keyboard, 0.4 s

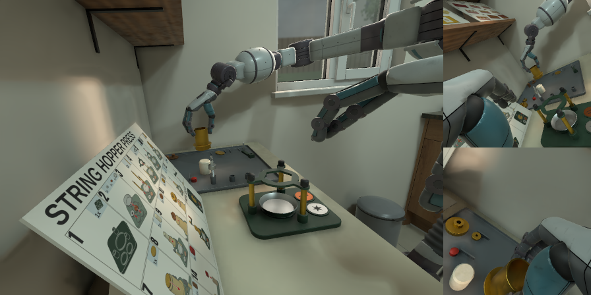R -101 178 825, -1 100 1, -98 -1 -21, 49, tips 21 23 153, 34 92 155, 8 92 154. L 197 110 251, -27 90 35, 54 45 -71, 119, tips 21 14 152, 30 -130 154, 6 -130 154. Base. Camera 344, -2 30 95, 100 7 0

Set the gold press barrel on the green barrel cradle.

R> d48 r30 s75 q5 x15
